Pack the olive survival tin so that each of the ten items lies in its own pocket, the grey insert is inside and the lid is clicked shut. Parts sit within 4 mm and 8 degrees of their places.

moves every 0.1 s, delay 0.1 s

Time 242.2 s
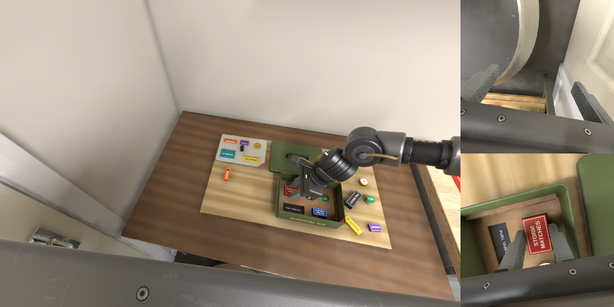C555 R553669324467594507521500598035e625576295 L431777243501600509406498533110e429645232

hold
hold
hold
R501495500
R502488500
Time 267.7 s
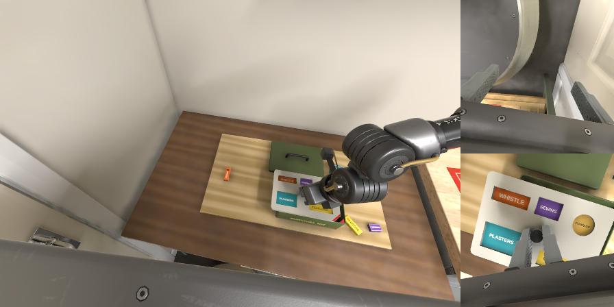C555 R555643311489593534595500532017e617555305 L431777243501600509406498533110e429645232

R509507503
R516513506
R521518507
R520518507
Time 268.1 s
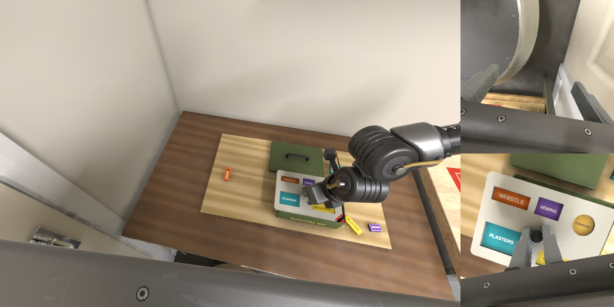C555 R559647313489593534595499532017e622558301 L431778243502600509406499533110e430645232

R516514505
R509510504
R503509502
R501510501
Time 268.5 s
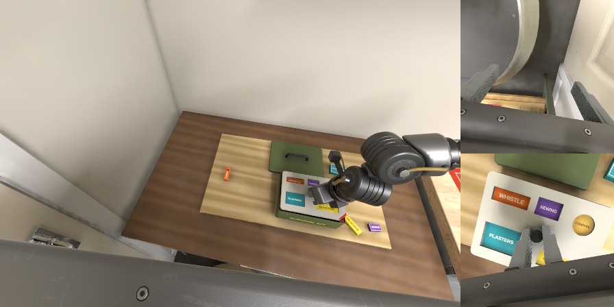C555 R564652315489593534595500532017e630564294 L431777243501600509406498533110e429645232

R500509500
R500512499
R500517499
R500520499
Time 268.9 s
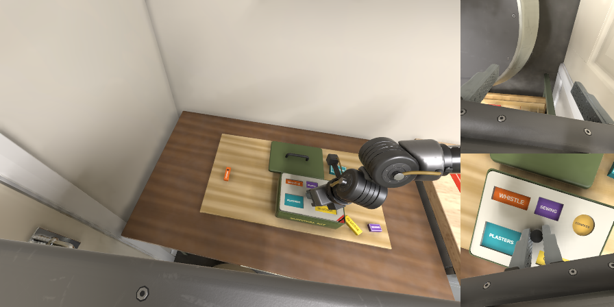C555 R564656315489593534595499532017e630567292 L431777243501600509406498533110e429645232

R501518500
R500513500
hold
hold
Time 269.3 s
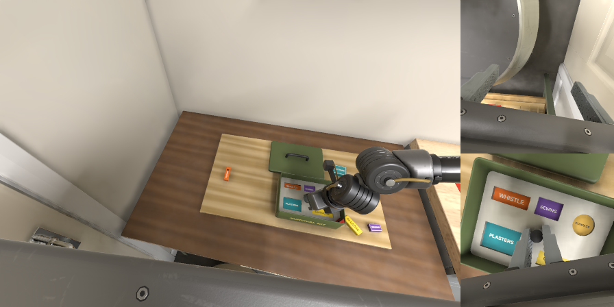C555 R564663315489593534595500532017e631573290 L431777243501600509406498533110e429645232

hold
R500500500
R500500500500500500513
hold
hold
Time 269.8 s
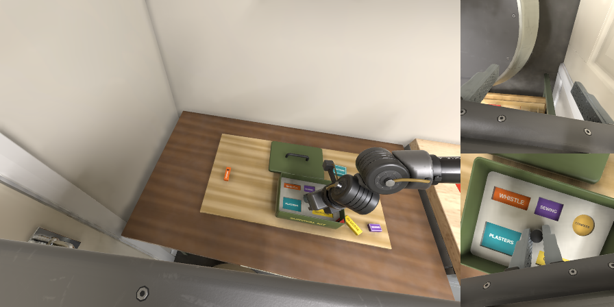C555 R564663315489593534595500532018e631574290 L431777243501600509406498533110e429645232

hold
R500499499
R500492498
R501483497500501500500e498483507
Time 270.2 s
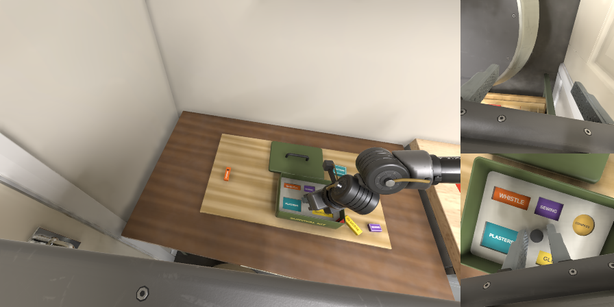C555 R564662315489593534595500532030e631573290 L431777243501600509406498533110e429645232

R505471494500502500500
R511464489499504499522
R526468483499506499500
R540480478498508499500
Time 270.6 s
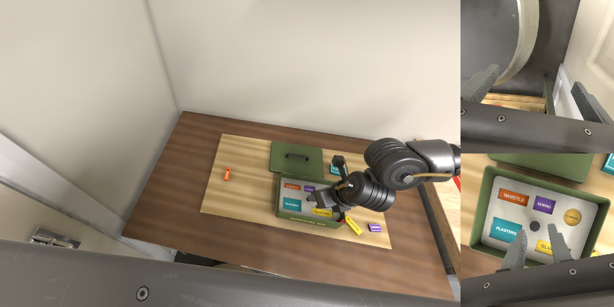C555 R567651312490593535596499529040e632565291 L431777243501600509406498533110e429645232

R550495476498509500500
R553504476498509500500
R553512477499509500500
R552515478499509500500
